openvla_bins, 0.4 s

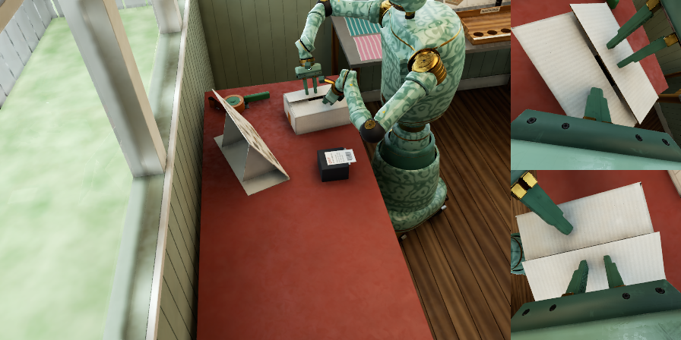R 259 -364 2091, 17 93 34, -98 21 -7, 30. L 318 -314 2042, -29 28 92, 51 -76 39, 0. Base. Camera 1353, -11 -71 -70

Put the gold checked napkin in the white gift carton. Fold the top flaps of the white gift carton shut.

129 132 132 128 128 128 70 128 128 128 128 128 128 1 128 128 128
